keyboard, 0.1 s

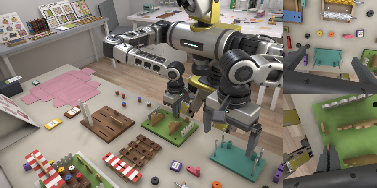R 87 581 723, 0 100 0, -69 0 -72, 3. L 177 420 401, 0 100 0, -63 0 78, 110. Base. Camera 617, -6 54 84, 99 12 0

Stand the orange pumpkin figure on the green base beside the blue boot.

R> f2 x3
